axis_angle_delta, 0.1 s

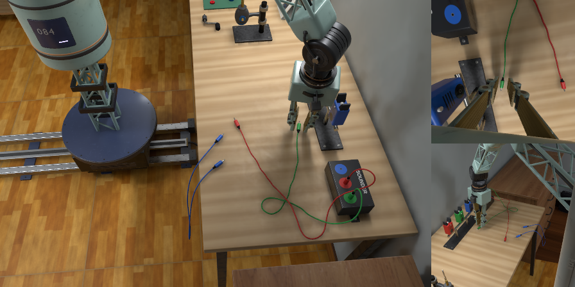R 509 803 44, -11 2 -99, -27 -96 1, 28. Camera 1164 513 920, -56 2 -82, 6 100 -2

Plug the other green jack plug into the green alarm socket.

position: -0.2 0.1 -1.4; rotation: 0.37 -0.23 -0.90 0.5
